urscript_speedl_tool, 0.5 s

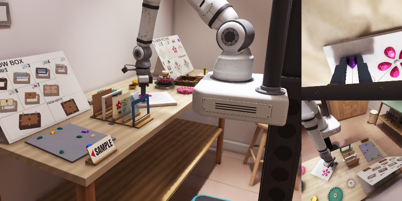R -38 407 1298, 1 100 0, -10 0 100, 19. Base. Camera 1200, 0 31 95, 100 0 0

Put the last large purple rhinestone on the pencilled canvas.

speedl(in_tool([0.001, 0.000, -0.013, 0.00, 0.00, 0.00]), a=5)
rq_move(177)
set_base([0.000, 0.000, 0.000])
